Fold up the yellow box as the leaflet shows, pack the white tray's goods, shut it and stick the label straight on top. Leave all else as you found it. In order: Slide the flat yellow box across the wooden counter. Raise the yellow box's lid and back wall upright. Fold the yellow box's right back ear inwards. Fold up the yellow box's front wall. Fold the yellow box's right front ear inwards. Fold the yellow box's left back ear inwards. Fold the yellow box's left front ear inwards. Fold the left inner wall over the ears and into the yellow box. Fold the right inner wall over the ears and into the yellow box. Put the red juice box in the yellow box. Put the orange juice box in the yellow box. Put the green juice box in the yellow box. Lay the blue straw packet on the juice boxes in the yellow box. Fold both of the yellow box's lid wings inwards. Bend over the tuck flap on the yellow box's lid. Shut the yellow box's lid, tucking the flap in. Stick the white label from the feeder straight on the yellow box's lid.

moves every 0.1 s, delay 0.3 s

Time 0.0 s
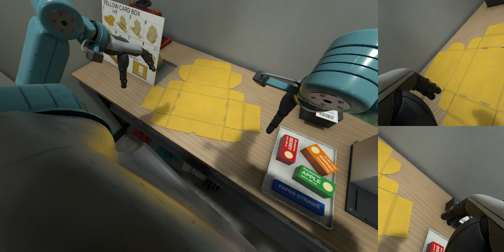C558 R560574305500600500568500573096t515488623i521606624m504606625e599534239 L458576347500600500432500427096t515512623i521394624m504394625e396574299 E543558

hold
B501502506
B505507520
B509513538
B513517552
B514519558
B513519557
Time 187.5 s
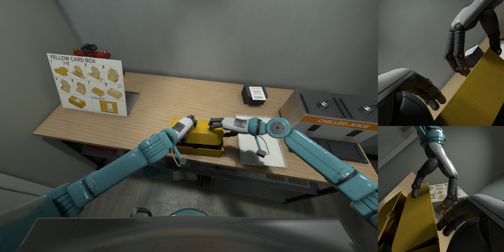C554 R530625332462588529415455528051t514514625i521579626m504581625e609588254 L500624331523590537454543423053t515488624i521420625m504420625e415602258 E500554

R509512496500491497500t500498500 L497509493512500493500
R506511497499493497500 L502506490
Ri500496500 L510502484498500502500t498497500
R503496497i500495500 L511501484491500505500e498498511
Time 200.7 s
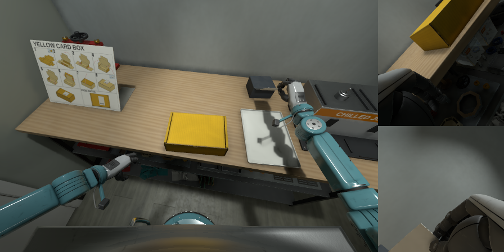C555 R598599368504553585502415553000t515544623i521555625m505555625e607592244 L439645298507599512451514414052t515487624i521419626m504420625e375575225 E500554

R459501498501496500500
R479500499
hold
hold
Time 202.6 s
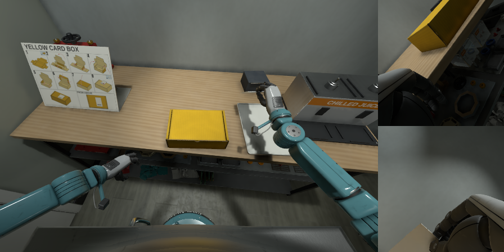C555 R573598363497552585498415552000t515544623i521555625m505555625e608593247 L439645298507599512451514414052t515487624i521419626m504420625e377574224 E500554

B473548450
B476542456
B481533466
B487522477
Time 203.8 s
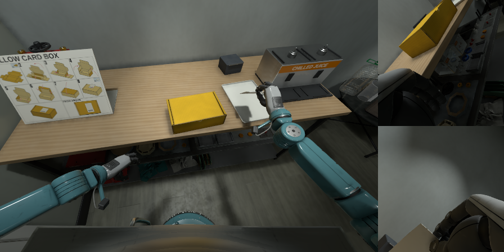C554 R573598363497552585498415552000t515544623i521555625m505555625e606593244 L439645298507599512451514414052t515487624i521419626m504420625e375574225 E500554

R459493498500497501500 L514467525499502501500t500490500i500510499m500510500
R450491499500496501500 L517460531499502501500t500488500i500512500m500512500
R450492499501496501500 L517460530499502501500t500489500i500511500m500512500
R451491498501496501500 L517459529499503500500t500491500i500511500m500512500
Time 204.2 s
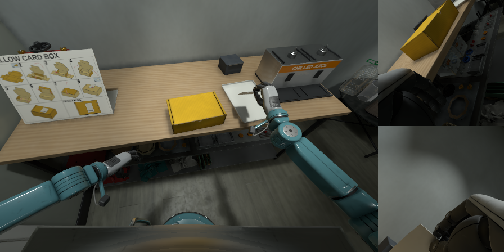C554 R567597363496552585497415552000t515543623i521554624m505555625e606593245 L441641301507599512450514414047t515485624i521422625m504422625e374574227 E500554

R451492497500496501500e476510514 L517460530499503500500t500491500i500510500m500505500
R450492498500496501500 L518462532499502501500t500492500i500504500m500505500
R450493498500496501500 L520465534499502501500t500497500i500504500m500503500
R451496498501496501500 L522473538499503501500t500497500i500502500
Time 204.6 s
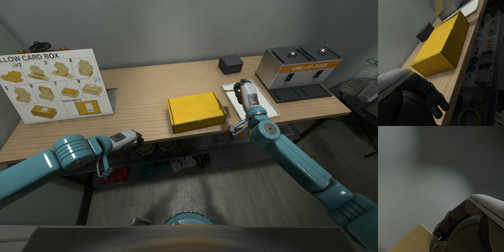C554 R546594362490551585496414551000t515543623i521554624m505555625e599596251 L448623314506599510447511416019t515472624i521436625m504438625e376576240 E500554

R451500498501496501500 L524482542498504501500t500493498i499506499m500502499
R450503498500496501500 L525488545499504501500t500499500i500501500m500501500
R454503499500496501500 L526492546499503501500t500495498i500504498m500503499
R471502499 L526494546499503501500t500502501i500498501m500500501
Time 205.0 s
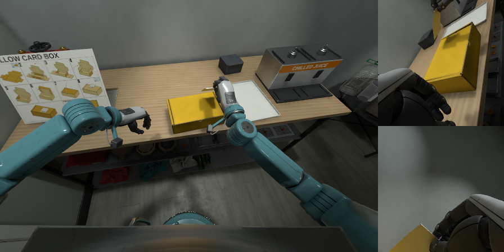C554 R524591361485551585494414550000t515543623i521554624m505555625e587600257 L457610329505600507443509418009t515466624i521441625m504441625e385579258 E500554

R490501499 L526494546499503501500
L526494546499503501500i500497501
L526494546499503501500m500499500
L526494546500503501500
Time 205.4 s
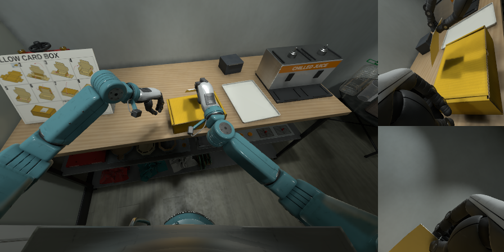C555 R509592361481550584493414550000t515543623i521554624m505555625e575602261 L468607348503600504439505421005t515463624i521443625m504443625e400580276 E500554

L524495543500503501500
L515497526
L505499510
L499501501501500500500
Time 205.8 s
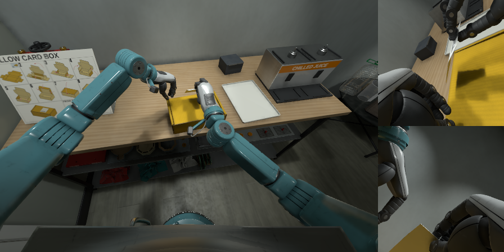C555 R509592361481550584493414550000t515543623i521554624m505555625e575602261 L479604367502600502435502424008t515465624i521442625m504441625e418573291 E500554

hold
hold
hold
L499500500
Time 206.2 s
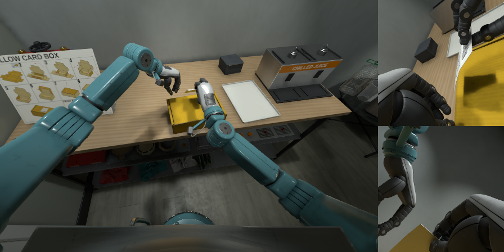C554 R509592361481550584493414550000t515543623i521554624m505555625e575602261 L482604372501600502434502425008t515465624i521442625m504441625e425569296 E500554

L499500501
hold
L500500501
hold
hold
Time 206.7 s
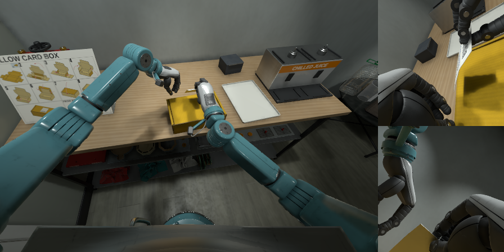C555 R509592361481550584493414550000t515543623i521554624m505555625e575602261 L482604372501600502434502425008t515465624i521442625m504441625e425569296 E500554

R499509500 L516502508
R499517500500499499500 L533504514500499500500
R500521501 L542507514
R500520500500499499500 L541510509
R499516500e495504493 L534519501
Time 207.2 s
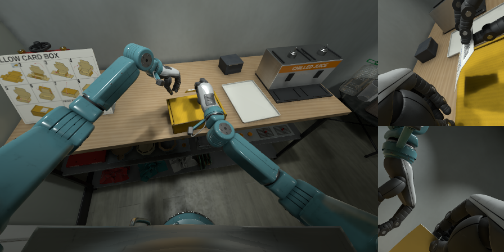C554 R509594361481550584493414550000t515543623i521554624m505555625e575603261 L484604374502600502434503425008t515465624i521442625m504441625e428569297 E500554

R500513499 L526526495
R501519494 L514525495
R503526488 L505517498
R504530485 L501514499
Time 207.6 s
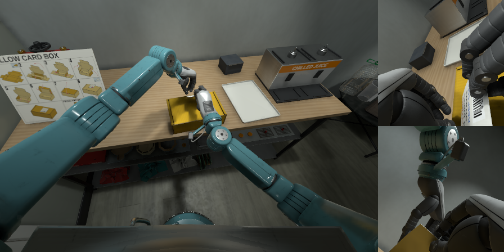C555 R508602361481550584491414550000t515543623i521554624m505555625e573604258 L501609377501600502435502424008t515465624i521441625m504441625e444565299 E500554

R504529486 L500511500e500500500
R502519491t501505499 L500504500e497497502
L500499498e493498501
L504491484
